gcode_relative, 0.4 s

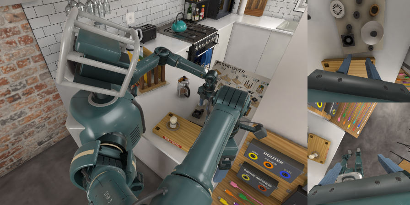R 357 -207 439, 0 0 -100, 0 -100 0, 110. L 526 341 147, -1 -1 -100, 57 -82 0, 42. Base. Camera 184 -497 899, 3 76 -65, 100 -4 0

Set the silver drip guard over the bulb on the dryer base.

T2 G91 G1 X67.8 Y18.7 Z2.9 A0.2 B0.3 C0.0 S35.4
